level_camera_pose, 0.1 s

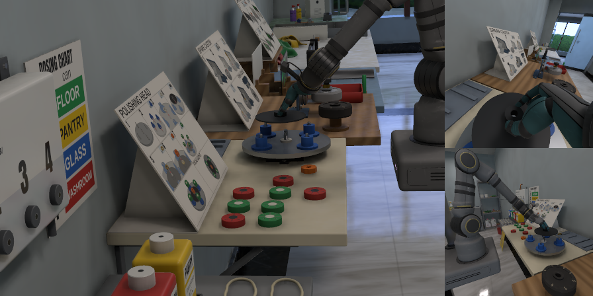R 129 460 1944, -58 81 9, 16 0 99, 17, tips 13 18 104, 13 59 105, 5 38 53. Base. Camera 581, -2 27 96, 100 6 0
R532615736442581509516500599017t500500500i500500500m500500500 B500500500

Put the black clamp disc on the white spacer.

R535620735442581510516500599002t501516496i502484496m500500501
